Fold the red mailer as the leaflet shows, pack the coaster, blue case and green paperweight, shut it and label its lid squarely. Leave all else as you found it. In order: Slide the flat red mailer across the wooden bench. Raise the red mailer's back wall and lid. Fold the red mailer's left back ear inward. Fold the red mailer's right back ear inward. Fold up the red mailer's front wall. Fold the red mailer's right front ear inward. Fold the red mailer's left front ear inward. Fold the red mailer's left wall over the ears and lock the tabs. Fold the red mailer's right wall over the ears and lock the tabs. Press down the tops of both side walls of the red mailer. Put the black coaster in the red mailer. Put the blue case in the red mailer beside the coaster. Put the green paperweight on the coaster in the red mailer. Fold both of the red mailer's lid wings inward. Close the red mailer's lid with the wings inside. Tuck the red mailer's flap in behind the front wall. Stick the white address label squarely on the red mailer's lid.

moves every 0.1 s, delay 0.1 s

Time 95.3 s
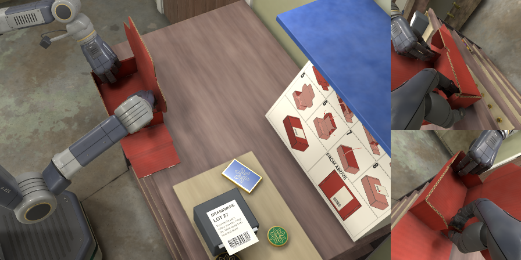C557 R468762435529595510465501594000t518543622i524555624m508554623r490543556l478542551e408738365 L437764475524595521451493587009t515471624i524447626m507446626r490459561l478461560e340732488

L498503501502501497500t503471489i496514493m499513492r500500499l501500497
L499505500499500502500t504467485i496516492m499516491r500499498l501500497
L500507500496499506500i496516492m498515491r500499497l501500497
L500509501495499508500t504467485i496516493m498515492r500499498
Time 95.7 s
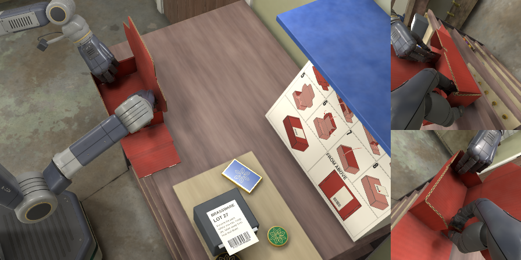C557 R468762435529595510465501594000t518543622i524555624m508554623r490543556l478542551e408738365 L436764475526594522452493587003t515466624i523448625m505447624r490458561l479461557e341732488

L501511502496499508500r500499498l501499498
L500514501r500499498l500499498
L499516501498500503500e500499501
Lr500500498l500500498
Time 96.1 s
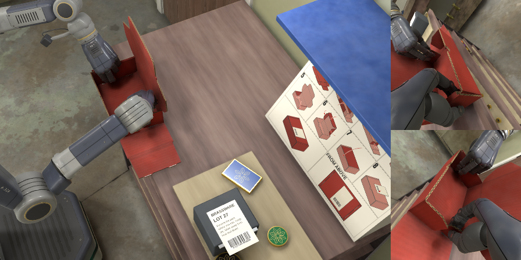C557 R468762435529595510465501594000t518543622i524555624m508554623r490543556l478542551e408737365 L437765475519596518451493587003t514467624i523449625m507448624r490456557l479460554e344730491

hold
hold
R500504496501498503500t501513494i499495498m497492496 Lt505466484l500499499
R498502493502497507500t501500500i500499500m500499500
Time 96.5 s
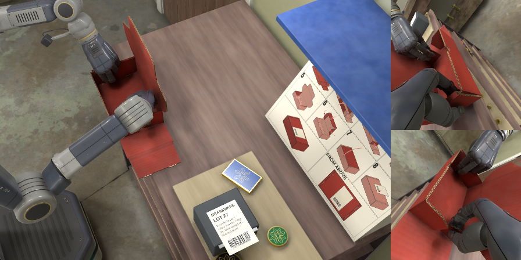C557 R468762435529595511464501593000t518542622i524555624m508554623r490543556l478542551e408737365 L437765475519597518451494587003t514467624i523449625m507449623r490456556l478460552e344730491

R492503491500499511500t500498500i500501500m501501500
R486504490497501514500t498501500i499500500m499501501r500498510l501497508
R481506489494501517500t500515495i498494498m497495499r500498507l501498507
R481506489494501518500t502527488i497487495m497489495r500500502l501499502 L498514501500500501500
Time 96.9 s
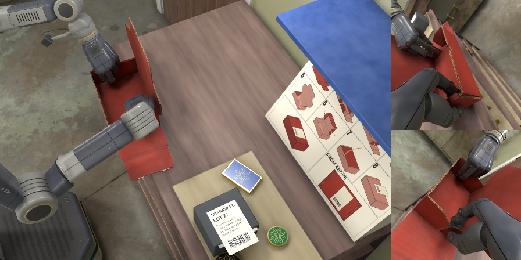C557 R463763430512599510464495593001t516540623i524556625m507556624r490541562l479540555e410737365 L437765475519597518451493587003t513468624i523451624m508449623r490456556l478459552e344730491

R487505493496501512500t505529485i497485493m499486492r500500497 L498511501501500498500
Rr500500497 L497507500503500495500
Rm498487493r500500497l500501498 L497504499504501492500
Rl500501498 L497502499505501491500
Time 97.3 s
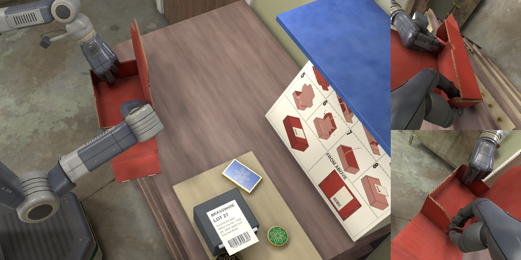C557 R458763428499600506465494594000t516543622i523555624m509554623r490541560l479540555e410737365 L437765476525595522451493587003t512468624i523451624m508448624r490456556l478459552e340732488

Rr500501497l500501498 L497501499504501494500
R500504499
R501507500498499503500i498484493r500501498l500501498
R502509501497498506500 Lt506469487i497512494m497513493l500499499
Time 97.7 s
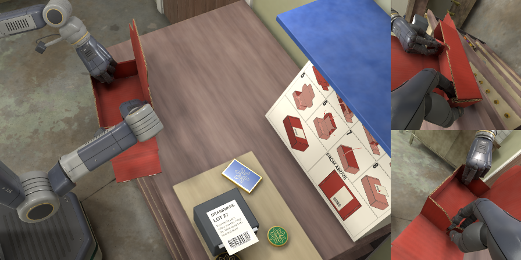C557 R458763428498600505465494593000t515543622i523556625m501554623r490542557l479541552e411736365 L436764476531592525452493587003t513468624i523451624m508448624r490456556l478459552e337734485

R502512501496498507500 Lt506466485i497514493m497515492
R503513500496498507500t507523488i496492497m504483492r500501499
R502514499496499506500t505522487i496493496m505486494 Lm497515491
R501516498 Li500515492
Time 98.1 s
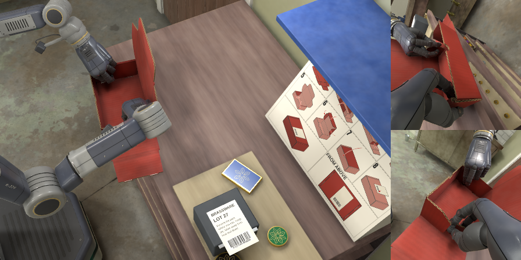C557 R459764429490599503461494592000t514548620i524551623m507558624r490543555l478542551e415734367 L436765475531592525452493587003t511467624i519450624m506448625r490456556l478458551e337734485

L501501501
R500516497
hold
Li497514494m499516491
R500515497 L501501501500499500500
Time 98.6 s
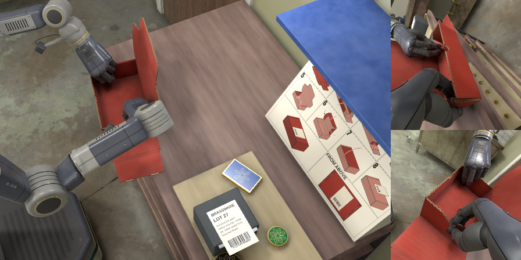C557 R459764429490599503461494592000t513548620i524551623m507559625r490544555l478542551e415734367 L436765475532592525452493587003t512467624i522451624m505447624r490456556l478458551e337734485

R500511498
R499506499496500504500
R503505502497498504500
R507505504498496504500
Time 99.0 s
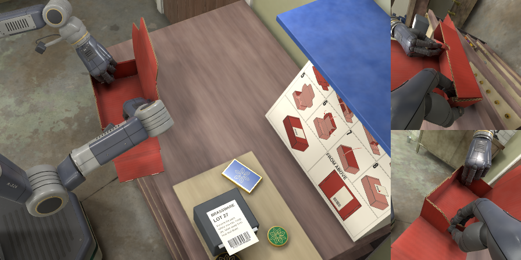C557 R459764429489599501460494592000t513548620i524551623m507559625r490543555l478542551e417733368 L436764476532592525451493587003t514468624i527452624m508448624r490456556l478458551e337734485

R509506505498494503500
R510506505497493502500
R510507506497493502500 Lt504465484i492513492m497514492
R510507506498494502500
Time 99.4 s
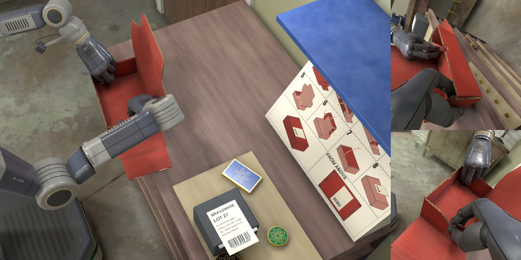C557 R463764432488599500452494588000t513548620i524551623m507559625r490543555l478542551e424729372 L436764476532592525451493587003t514468624i527451625m508449624r490456556l478458551e337734485

R508507504498495501500
R506506503498496501500t504517492i498493497m498487494
R503506502t501506498i499498499m499495498 Li492515492
Rt500499500i500501500m501501500
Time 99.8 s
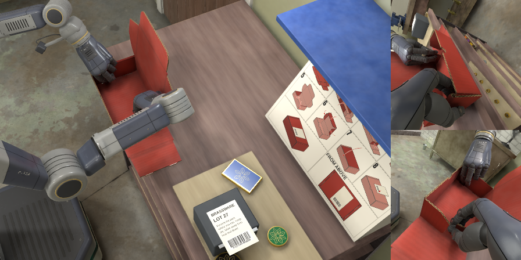C557 R466764434488599499446494584000t513548620i524551623m506559625r490543555l478542551e428725374 L436764476531592525451493587003t515468624i527451624m506449624r490456556l478458551e337734485

Rt500498500i500502500m501502500
Rt500497500i500503500m501503500
R500506499t501496500i500504500m500503500
Rt501486503i502513502m500508500r500498505l500498504 Lt504466485
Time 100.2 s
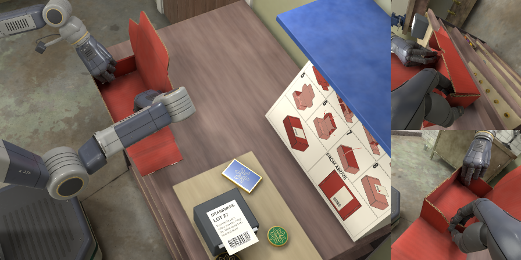C557 R466764435488599499446494584000t512545620i524553623m507562625r490543555l478542551e428725374 L436764476531592525451493587003t513467624i522449624m506449624r490456556l478458551e337734485

Rt502485503i502516502r500496507l500499503
Rt501487503i501516502m499502500r500498508l501498506
Rt501493501i498505501r500499507l501499504
Rt501496501i498499501r499501510l500500503
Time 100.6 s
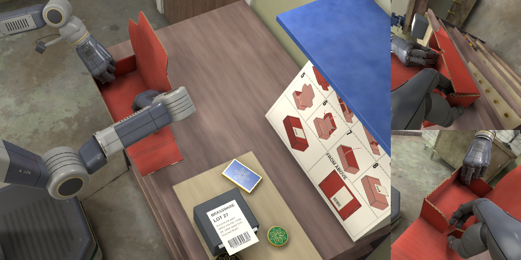C557 R467764435488599499446495584025t514529624i526570625m507568625r490541559l478539556e428725374 L436764476531592525451493587003t513467624i522449624m506449624r490456556l478458551e337734485

R500507497r499500513l500500502 Lt503467485
R501508496r499500513
R500509496498500502500i500499500l501500501
Rr500501510l501500501
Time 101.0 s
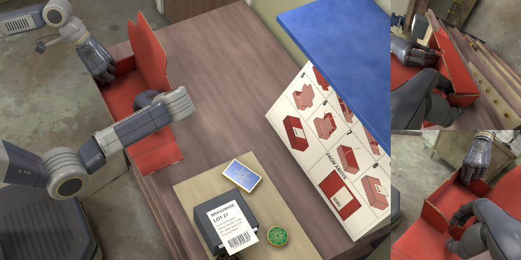C557 R467763434489599499446495584026t515527624i524568626m506567625r490540565l478539559e428725374 L436764476531592525451493587003t513467624i522449624m506449624r490456556l478458551e337734485

R500510498
hold
hold
R499512498r500501507 Lt502467485
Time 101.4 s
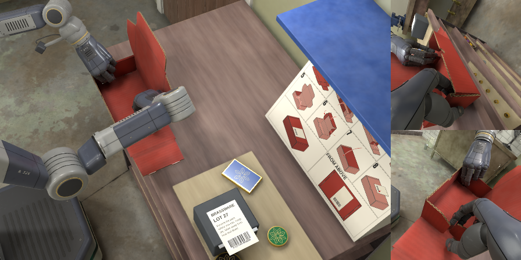C557 R467763434489599500445495584026t515527624i524567626m506567625r490540567l479539560e428725374 L436764476531592525451493587003t513467624i522449624m506449624r490456556l478458551e337734485

R497512497r500501506
R496513496
R495513496497501503500r500501505
R494510495498505501500
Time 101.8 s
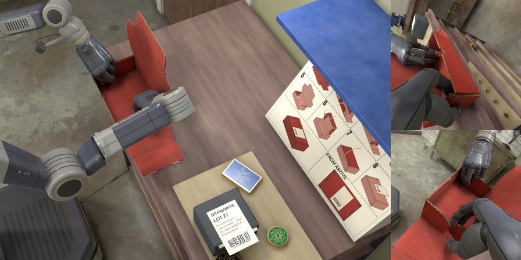C557 R467763434490599500446494584026t515527624i524567626m506567625r490539567l479539560e427726373 L436765476531592525451493587003t513467624i522449624m506449624r490456556l478458551e337734485

R494506495499509499500
R495503495500510498500r499501505
R495500495501510498500
R492499494501508499500
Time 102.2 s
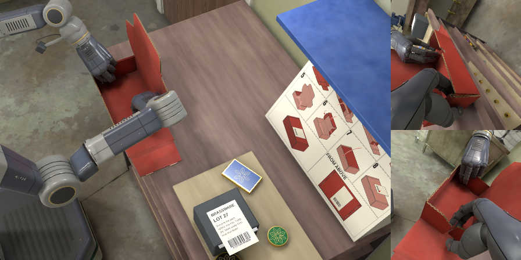C557 R465763433494600502456495590026t515527624i524567626m506567625r490540569l479539560e420731370 L436765476531592525451493587003t512467624i522450624m506449624r490456556l478458551e337734485

R488499492500504500500t500504500i500495500m500496500r500500498
R487503492498501503500t500505500i500494500r500500496 Lt501467485
R490507495498500505500t500505500i500494500m500496500r500500496
R495505498t500504500i500494500m500496500
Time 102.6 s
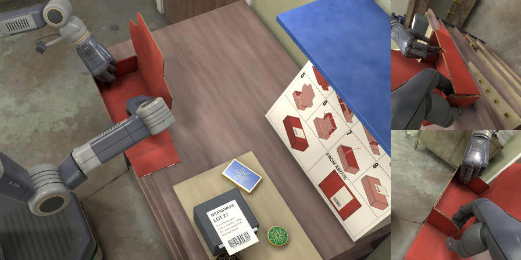C557 R460764430492600502461495592018t515530624i524563626m506564625r490540568l479539560e416734368 L436765476531592525451493587003t512467624i522450624m506449624r490456556l478458551e337734485

R498502499499500501500t500504500i500494500m500496500
Rt500504500i500493500m500495500
Rt500505500i500493499m500495500
Rt500505500i500494499m500495500
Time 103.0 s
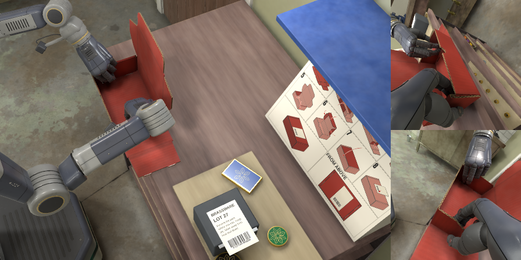C557 R460764429490600501461495592006t515535625i524555626m506558625r490540566l479539559e416734368 L436765476531592525451493587003t512467624i522450624m506449624r490456556l478458551e337734484

Rt500505500i500498500m500495500
Rt500500499m500495500
Rt500507498i498495498m500498499
Rt502520492i496488495m499494495r500500497l500500498
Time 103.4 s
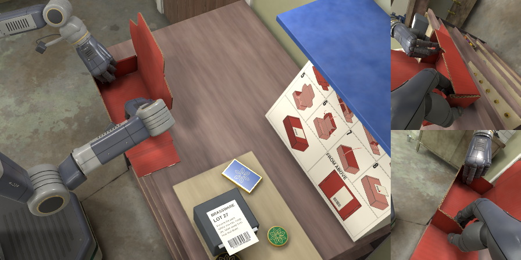C557 R460764429490600501461495592001t515537625i525553626m506552625r490540566l479539559e416734368 L436765476531592525451493587003t512467624i522450624m506449624r490456556l478458551e337734484

Rt504532485i495484492m499489492
Rt504534483i495481491m499487492r500500497l501500497
Rt503525488i499484493m499490495r500500497
R499499499t503522490i501486494m499492496r500500497l501501498
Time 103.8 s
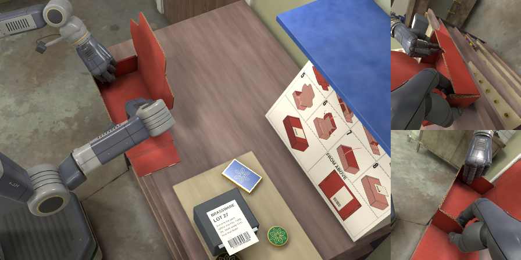C557 R460765429490599501461495592000t515540624i522553626m506552624r490540563l479539557e416734368 L436765476531592525451493587003t512467624i522450624m506449624r490456556l478458551e337734484

Rt502524489m500491495r500500497l500500498
Rt500528486i492485493m499491495r500500497l500500498
Rt500531484i492483492m498489494l500500498
Rt500529485i494483492m498490494r500501497l500501498 Lt501468486m498514491
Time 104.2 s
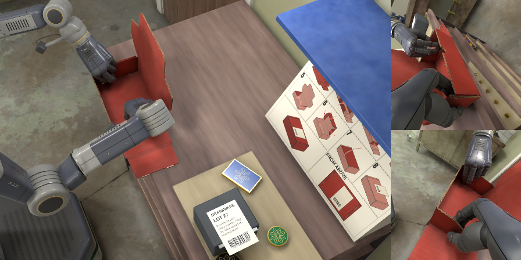C557 R459765429490600501462496592000t517540624i524553626m506551624r490540560l479540554e416734368 L436765476531592525451493587003t512467624i522450624m506448624r490456556l478458551e337734484

Rt500522490i496486494m501493496l500501498 L499501499
R500499499502500502500t498520492i494488495m503495498r500501498
R500500498505500505500t497519492m502496498r500501499l500501499 Lt500468486m497511494
R501501498508499507500t496513495i497491496m500497499r500501499l500501499
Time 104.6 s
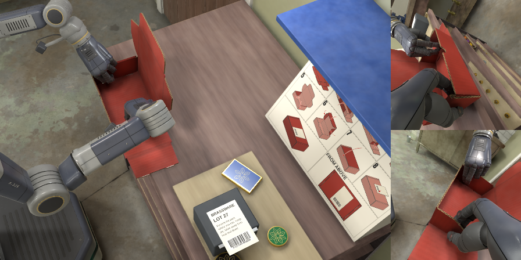C557 R459764429488599503462492592000t517540624i525553626m506552624r490541557l478541552e416734367 L436765476531592525451493587003t512467624i522450624m509449624r490456556l478458551e337734484

R501501498509499508500t496509497i497492497m500498500r500501499
R500502498507499507500t496508497i497492497m500499499r499501499
R500505498504500504500t497507498r499501499
R499507499502500500500m500498499
